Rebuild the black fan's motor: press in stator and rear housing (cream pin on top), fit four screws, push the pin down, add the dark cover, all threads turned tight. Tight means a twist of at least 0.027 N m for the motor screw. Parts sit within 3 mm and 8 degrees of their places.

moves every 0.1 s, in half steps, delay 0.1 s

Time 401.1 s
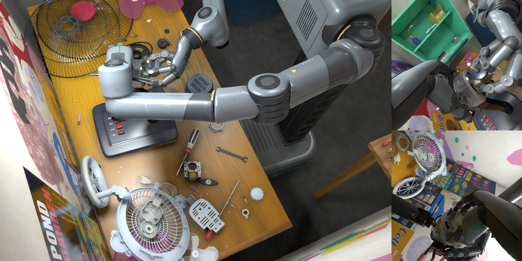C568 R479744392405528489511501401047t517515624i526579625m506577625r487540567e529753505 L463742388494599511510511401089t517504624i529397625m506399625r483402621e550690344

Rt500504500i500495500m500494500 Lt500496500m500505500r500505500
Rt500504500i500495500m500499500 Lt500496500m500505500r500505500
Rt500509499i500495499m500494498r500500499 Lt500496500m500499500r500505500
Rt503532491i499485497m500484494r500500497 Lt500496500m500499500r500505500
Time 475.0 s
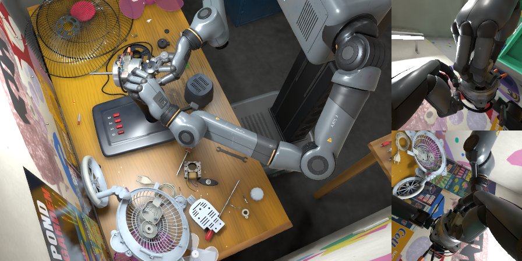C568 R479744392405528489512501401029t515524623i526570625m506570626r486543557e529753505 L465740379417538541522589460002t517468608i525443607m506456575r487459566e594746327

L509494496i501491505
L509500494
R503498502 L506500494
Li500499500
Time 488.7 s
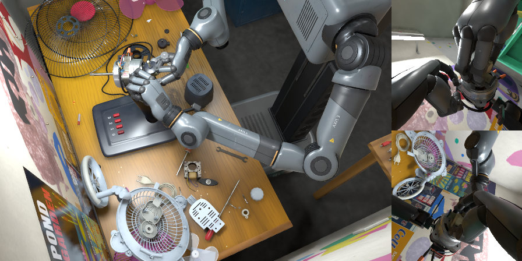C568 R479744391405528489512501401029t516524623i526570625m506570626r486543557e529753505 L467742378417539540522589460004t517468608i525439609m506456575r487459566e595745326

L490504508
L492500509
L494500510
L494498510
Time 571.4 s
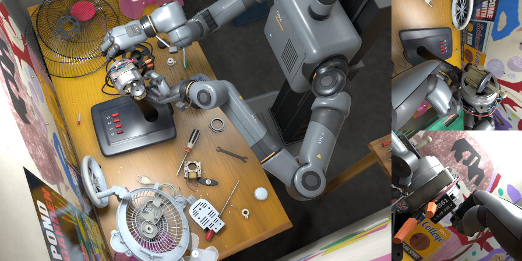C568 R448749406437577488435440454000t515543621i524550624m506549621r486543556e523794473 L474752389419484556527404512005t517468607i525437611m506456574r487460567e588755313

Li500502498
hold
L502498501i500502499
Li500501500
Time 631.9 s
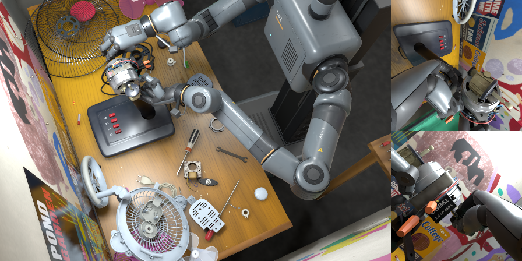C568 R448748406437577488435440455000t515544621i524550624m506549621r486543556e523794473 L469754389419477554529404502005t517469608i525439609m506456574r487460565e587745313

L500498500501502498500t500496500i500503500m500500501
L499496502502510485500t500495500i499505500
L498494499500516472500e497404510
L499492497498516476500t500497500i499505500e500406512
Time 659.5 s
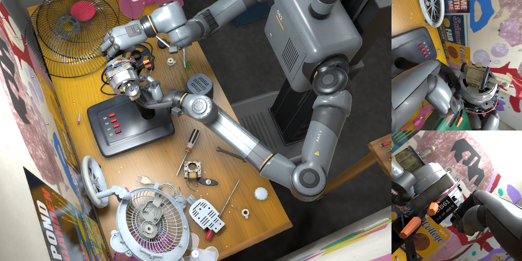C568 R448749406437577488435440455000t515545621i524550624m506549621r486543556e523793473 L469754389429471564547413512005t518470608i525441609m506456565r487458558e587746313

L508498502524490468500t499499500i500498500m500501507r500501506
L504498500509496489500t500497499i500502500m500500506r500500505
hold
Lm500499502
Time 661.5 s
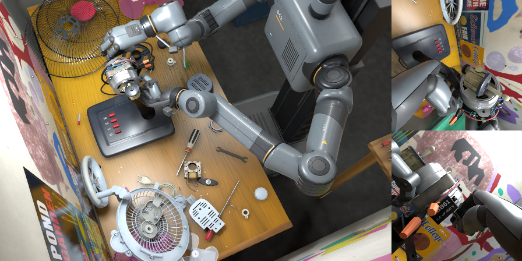C568 R448749406437577488434440455000t515544621i524550624m506549621r486543556e523794473 L469755390430479568540410514000t517464608i524448609m506456568r487460560e587740313

L497502498481502540500m500500497r500499498
L497500498483500536500
L498500499491500523500
Lt504479488i499515489m500499498r500499499
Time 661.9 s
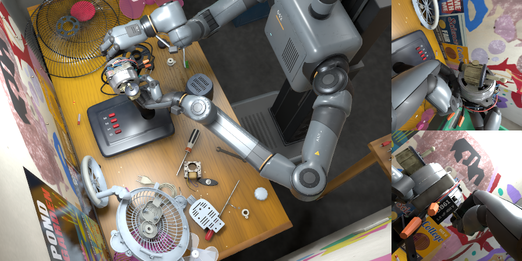C568 R448749406437577488435440455000t515545621i524550624m506549621r486543556e523794473 L469754390437470572562426524000t516462606i524452607m506456565r487459558e588756314

Lt505481490
Lr500499499
L503496499t506485492i499513491
L503496499499500502500t505488494i499510493m500500501r500500501
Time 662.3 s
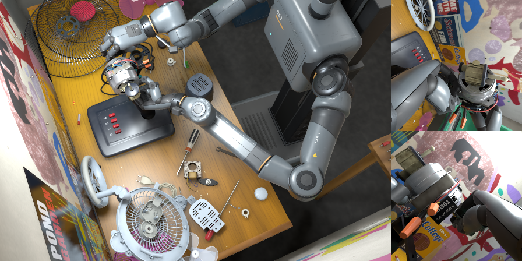C568 R448749406437577488435440455000t515545621i524550624m506549621r486543556e523794473 L468755390438470572563426524000t514457605i524453606m506455563r486458557e588757314

Lt504498498i500500498m500501505r500501505
L501496498499500502500t503508502i501489502m500503508r500502507
Lt503511502i501487502m500501508r500502508
L501498498513496487500i501488502m500499506
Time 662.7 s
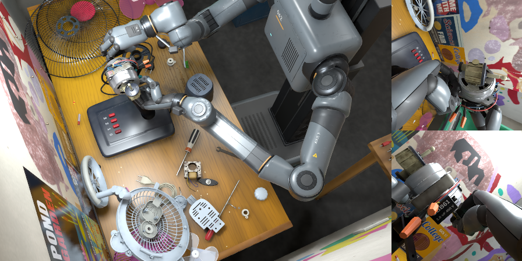C568 R448749406437577488435440455000t515545621i524550624m506549621r486543556e523793473 L468755390438470572564427524000t515461606i525447607m506457570r487459563e588757314

L506494501530492467500t503508502i501492501m500499504
L510490503541488452500t503507503i500498501
L510496503543486449500t501503501e495432497
L508498502531488460500t499500500i500502500e496458500
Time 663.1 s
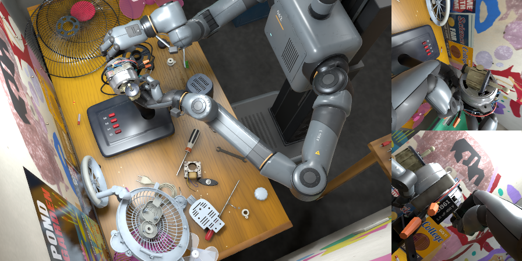C568 R448749406437577488435440455000t515545621i524550624m506549621r486543556e523793473 L469754389426472561541409509006t518470608i525438609m506456575r487460566e587745313

L506500501514494481500t499498500e497480501
Lt500498500
hold
hold
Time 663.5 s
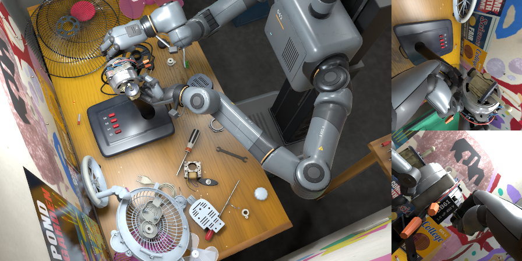C568 R448749406437577488435440455000t515545621i524550624m506549621r486543556e523793474 L469755389420477555529404501004t517468608i525439609m506456575r487460566e587743313

L502498501500506493500t500496500i500505500
L501496503500512481500
L500494500499514474500t500496500i500505500e495394516
L500496500499514478500t500502500i500505500
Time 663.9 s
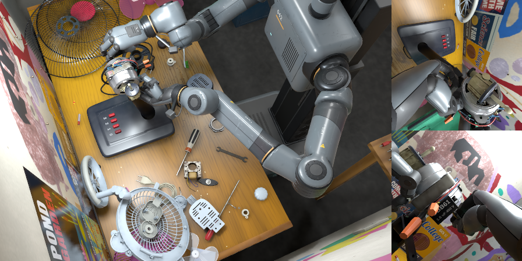C568 R448749406437577489435440455000t515545621i524550624m506549621r486543556e523793474 L469755390421484559520402500000t517466608i525443609m506456575r487460566e586730315

L500496500497512489500i499505500
Lt500499499i500501499e498476508
L501498498498502499500t501491497i499506496m500500498r500500499
Lt503484493i499512492m500500497r500500497
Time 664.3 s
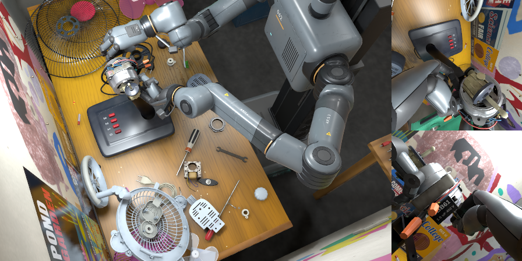C568 R448749406437577489435440455000t515545621i524550624m506549621r486543556e523793473 L469754390425490565513401500000t517465607i524448608m506456575r487460566e586723316

Lt504480489i499515489m500500497
L499502497493500512500t504480488i499514490m500500497r500500497
L498504496486500527500m500500497r500500497
L498506496481502535500t504479487i499515489m500500497r500500497
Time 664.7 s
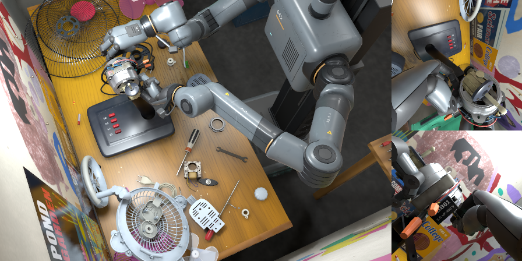C568 R448749406437577488434440455000t515545621i524550624m506549621r486543556e523793473 L469754390425488566519402504000t517463608i524451607m506456571r487460563e587726315

L498506496482502538500m500500497r500500497
L496508495482500538500t505480488i499515488m500500497r500500497
L495506497482500538500t506482490m500500497
L498500499482502538500t506485492i499513491m500500497r500499498
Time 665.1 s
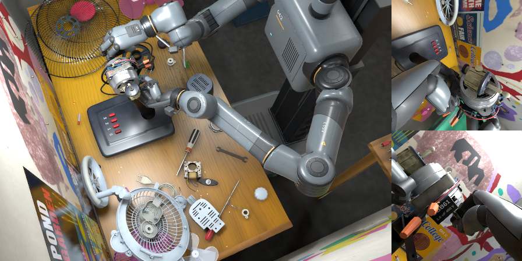C568 R448749406437577488435440455000t515545621i524550624m506549621r486543556e523793473 L468755390431478569545412516000t514457604i524453606m506456567r487460559e587743313

L501500498483502539500t505488494i499510493m500499498
L501500498488502528500t505490496i499508495r500498500
L501500498495500511500t505491496i499507495m500500501
Lt505491496i499506496r500499501
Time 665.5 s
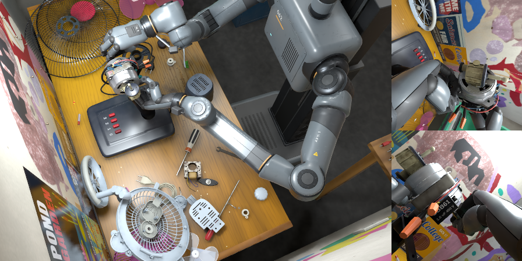C568 R448749406437577488435440454000t515545621i524550624m506549621r486543556e523793473 L468755390438470572563426524000t514457605i524453606m506455565r487458558e588755314

Lt505492497i500505497m500500501
Lt504494497i500504497m500500497r500499498
Lt504496498i500502498m500500498
L501498498499500502500t503502499i501497499m500501502r500501502
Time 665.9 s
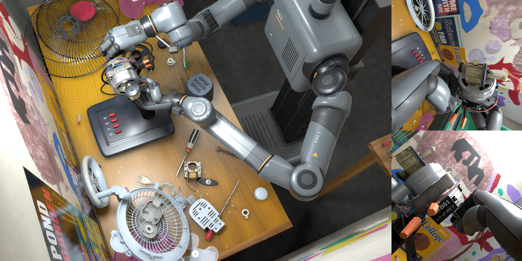C568 R448749406437577488435440455000t515545621i524550624m506549621r486543556e523793473 L468755390438470572563426524000t514457606i524452607m506456564r486457557e588756314

Lt502509501i501489502m500501509r500501505
Lt501512501i501486502m500500508r500502509
L503496499507498492500t501511502m500500506r500502507
L506494501526494473500t502508502i501494501m500499504
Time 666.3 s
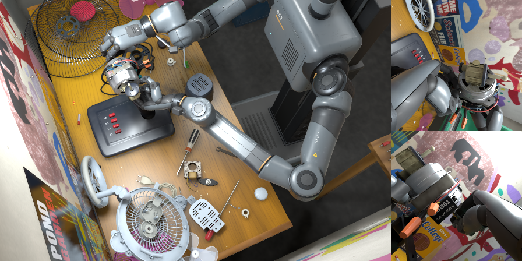C568 R448749406437577488435440455000t515545621i524550624m506549621r486543556e523793473 L468755390437470572563426524002t515466606i525440608m506457572r487459564e588755314

L506496501540490457500t501502501e496440495
L508498502543486449500t500499500
Re499498497 L510498503537488455500i500501500e496444500
L508498502520492475500i500502500
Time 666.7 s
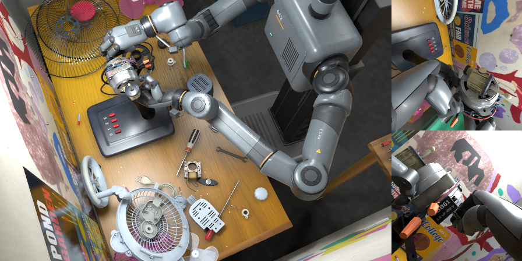C568 R448749406437577488435440455000t515545621i524550624m506549621r486543556e523793473 L469754389423474558536407505008t517470608i525436609m506456575r487460566e587743313

hold
Lt501499500i500502500
hold
hold
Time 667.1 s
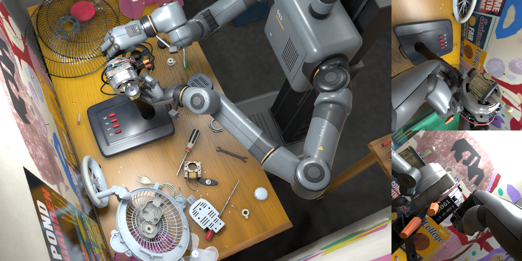C568 R448749406437577488435440455000t515545621i524550624m506549621r486543556e523793473 L469755389420476555529404501006t517469607i525439609m506456575r487460566e587742313

L499496502499508486500t500496500i499505500
L498492503499514474500
L500488504499514474500i500506500
L500494504498514485500t500497500i499506499
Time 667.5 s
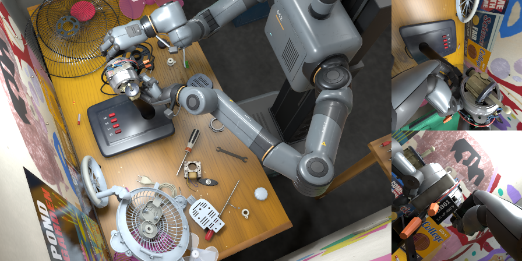C568 R448749406437577489435440455000t515545621i524550624m506549621r486543556e523794473 L468754390421486560518402500000t517465607i525443609m506456575r487460566e586729315

L499496502497510493500i499506500
L499498502497506498500t500498501i500501500
L500498504498502499500t501500500i500503498
L500498504t502493496i499509493m500500498r500499498
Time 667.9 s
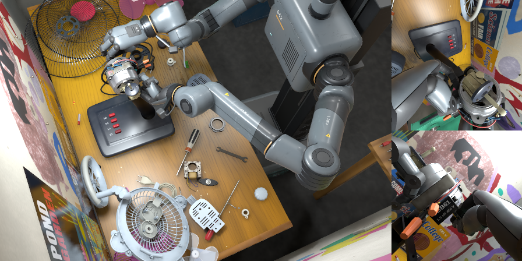C568 R448749406437577489435440455000t515544621i524550624m506549621r486543556e523794473 L469754390425491565513401501000t517464607i525446610m506456575r487460566e586725316

L498500503497500505500t503487492i499516488m500500497r500500497
L499500502490500520500t504484491i499518487m500500497r500500497
L499502502483502532500t504483491m500500497r500500497
L499502502482502538500t503483491m500500497r500500497
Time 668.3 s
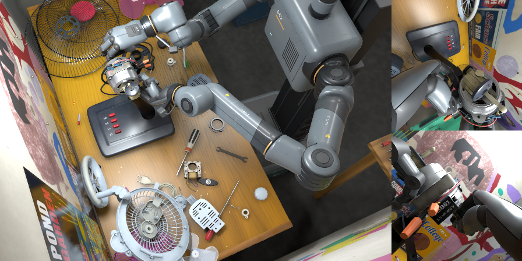C568 R448749406437577488435440455000t515545621i524550624m506549621r486543556e523794473 L468754390426487565522403505000t517464607i524447609m506456572r487460563e586729315

L497502501482502538500m500500497r500500497
L497500501481502540500m500500497r500500497
L497500501482502541500
L496500500482502541500m500500497r500499498
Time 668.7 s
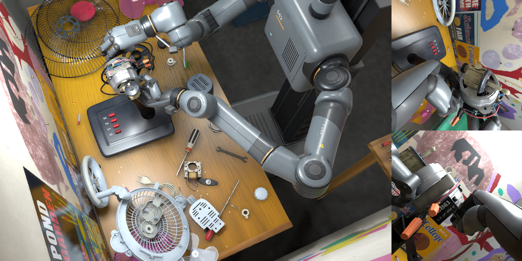C568 R448749406437577488435440455000t515545621i524550624m506549621r486543556e523793473 L468755390432477569548414518000t518464607i524447609m506456568r487460559e587746313

L496498500484500535500
Lm500500497r500499498
hold
hold
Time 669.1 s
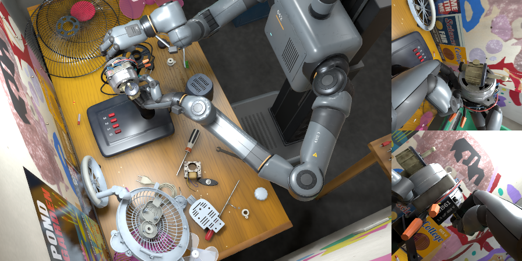C568 R447749406437577489434440455000t515545621i524550624m506549621r486543556e523793473 L468755390437470572562426524000t518465608i524447609m506456565r487459557e587756314

L500494500498500503500t501488494i499511493r500499500
Lt500498499i500502499m500500501r500500501
L498494499t500501500i500499500
L500494500503498499500t500502500i500498500
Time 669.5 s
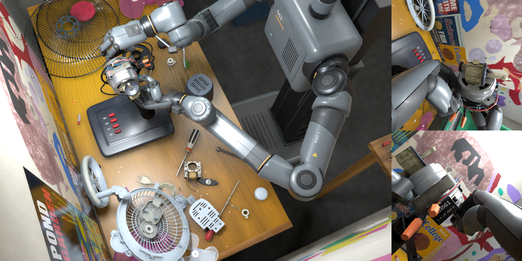C568 R447749406437577489434440455000t515545621i524550624m506549621r486543556e523793473 L468755390438470572563426524000t518465608i524447609m506456565r487458557e587756314

L503494499519494481500t500503500i500497500
L504494500536490461500t500504500i500496500
L508494502543486452500t500506501i501491501m500500503r500501502e492440498
L508494502541484452500t500506501i501491501m500500506r500501505e494446499
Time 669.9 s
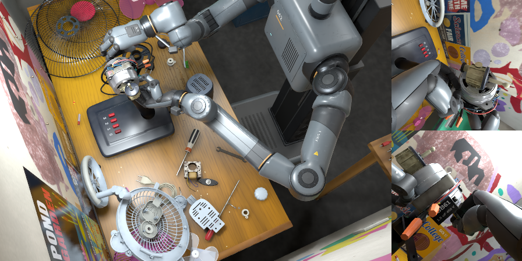C568 R448749406437577488435440455000t515545621i524550624m506549621r486543556e524793473 L468754390429471564547412513001t518468607i525444608m506456565r487458558e587747313

L508498502526490469500t499501500m500501507r500501506
Lt499498500i500499500m500500505r500500506
Li500502500m500500504r500500504
Lt500498500
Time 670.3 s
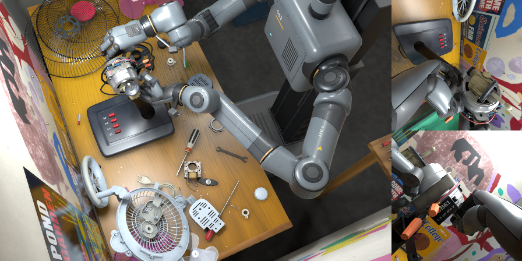C568 R447749406437577488435440455000t515545621i524550624m506549621r486543556e523794473 L468754390420476555529404501007t517470608i525437609m506456573r487460565e586743313

hold
L502498501499502497500t500498500i500503500r500500501
L499496502499508486500t500497500i500505500
L499496502499514474500t500497500i500505500e495400511
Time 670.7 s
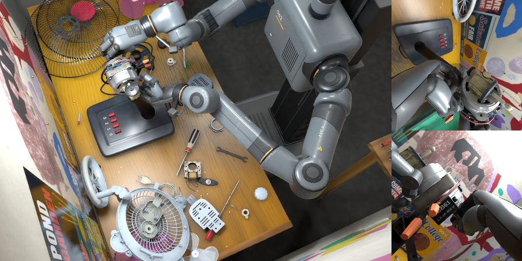C568 R448749406437577489435440455000t515545621i524550624m506549621r486543556e523794473 L468754390420478556527404501003t517468608i525440609m506456575r487460567e586739314

L499494502498514476500t500497500i499506499
L497496501497512486500t500497500i499506499e496436514
L499498502497510493500t500497501
Lt500497501i500499500
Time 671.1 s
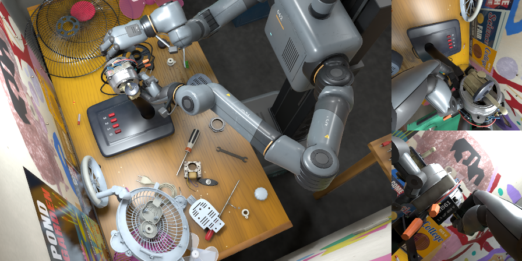C568 R448749406437577489434440455000t515545621i524550624m506549621r486543556e523793473 L468754390424490564514401500000t517465607i524447609m506456575r487460567e586724316

Lt501498499i500504498
Lt502491495i499512492m500500498r500500497
L498500503495500509500t503483490i498519486m500500497
L497500501488500523500t504480488i498520484m500500497r500500497
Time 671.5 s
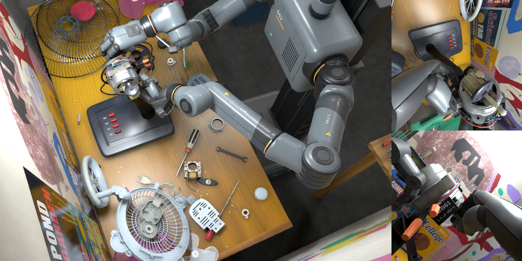C568 R448749406437577488435440455000t515545621i524550624m506549621r486543556e523793473 L468754390424490565514401501000t517464607i524447609m506456573r487460565e586725316

L496500502482502534500t504479488i498521484m500500497r500500497
L496500502482502538500m500500497r500500497
L496500502481502540500m500500497r500500497
L496500502481502540500m500500497r500500497
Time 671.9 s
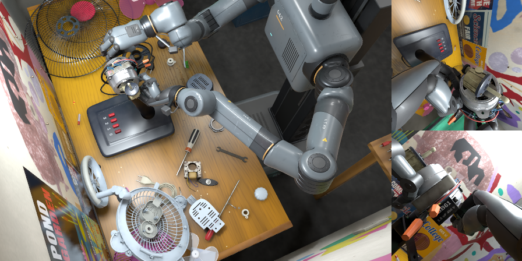C568 R448749406437577489434440455000t515545621i524550624m506549621r486543556e523793473 L468755390429481567537408512000t517464607i524447609m506456569r487460561e586737314

L496498502481502540500
L495498501482502541500m500500497r500499497
L495498501486500531500
L496496502492500516500
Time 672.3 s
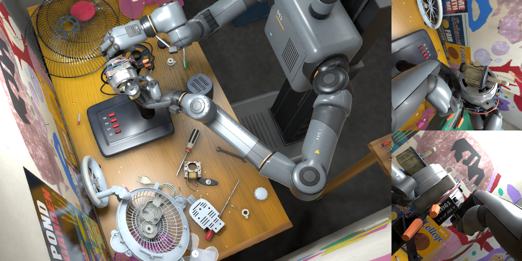C568 R448749406437577489434440455000t515545621i524550624m506549621r486543556e523793473 L468755390436471571560423523000t518465608i524448609m506456566r487459558e587755314

Lt503478486m500499498r500499499
hold
hold
L499494502498500503500t501488494i499511493
